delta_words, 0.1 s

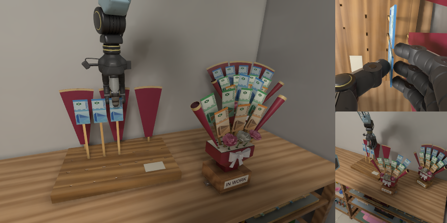R -201 199 694, -3 99 10, -29 -10 95, 4, tips 0 -14 176, 30 13 178, 0 14 178, -30 12 178. Base. Camera 490, 1 33 94, 100 -3 0

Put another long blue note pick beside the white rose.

R right 0 close 4t500504500i500495500m500496500r500495500
